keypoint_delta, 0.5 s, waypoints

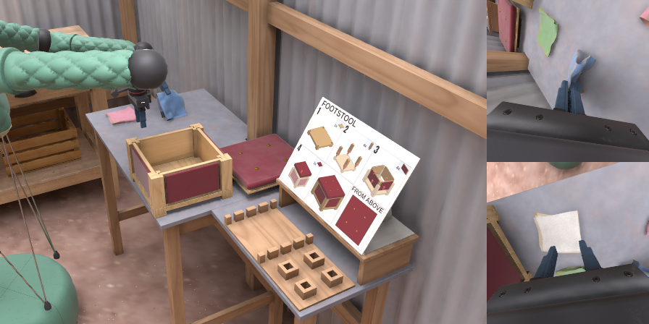R -390 987 1868, 1 100 0, -48 1 88, 43. L -326 1003 2169, 51 71 -49, -52 71 49, 3. Base. Camera 1103, 0 53 85, 100 -1 0

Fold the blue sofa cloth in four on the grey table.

L473524527497504502502497498 B500500500
